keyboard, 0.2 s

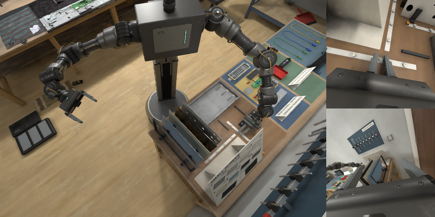R -387 697 336, 85 7 -52, -52 23 -82, 110. L 504 1091 344, -54 69 -47, -66 0 75, 16. Base. Camera 1121, -3 90 44, 100 3 0

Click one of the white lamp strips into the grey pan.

L> x6
